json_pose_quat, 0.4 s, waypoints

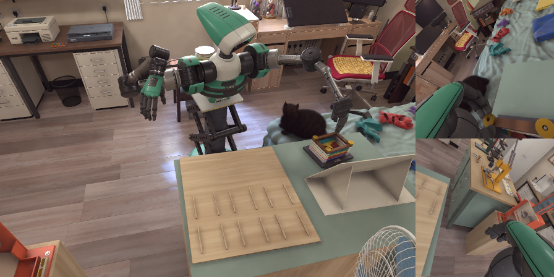R 327 -449 309, 0 0 -100, 76 -65 0, 96, tips 15 -12 123, 21 106 124, 4 106 125, -13 107 122, -28 104 102. L 582 375 110, 1 1 -100, 50 -87 -1, 18, tips 15 -29 124, 24 -62 126, 6 -62 125, -10 -43 56, -22 -42 51. Base. Camera 1212 -638 925, -68 32 -66, 42 91 0
{"right": {"position": [0.327, -0.449, 0.309], "rotation": [0.001, -0.908, -0.418, 0.000], "gripper": 0.096, "thumb": [0.015, -0.012, 0.123], "index": [0.021, 0.106, 0.124], "middle": [0.004, 0.106, 0.125], "ring": [-0.013, 0.107, 0.122], "little": [-0.028, 0.104, 0.102]}, "left": {"position": [0.582, 0.375, 0.110], "rotation": [0.006, -0.966, -0.257, -0.007], "gripper": 0.018, "thumb": [0.015, -0.029, 0.124], "index": [0.024, -0.062, 0.126], "middle": [0.006, -0.062, 0.125], "ring": [-0.010, -0.043, 0.056], "little": [-0.022, -0.042, 0.051]}, "base": [0.000, 0.000, 0.000]}

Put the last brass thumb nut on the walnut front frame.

{"right": {"position": [0.327, -0.449, 0.308], "rotation": [0.000, -0.907, -0.422, 0.000]}, "left": {"position": [0.583, 0.376, 0.106], "rotation": [0.000, -0.995, -0.104, -0.002], "gripper": 0.003, "thumb": [0.016, -0.038, 0.122], "index": [0.023, -0.057, 0.124], "middle": [0.006, -0.058, 0.124], "ring": [-0.010, -0.041, 0.057], "little": [-0.021, -0.041, 0.052]}}
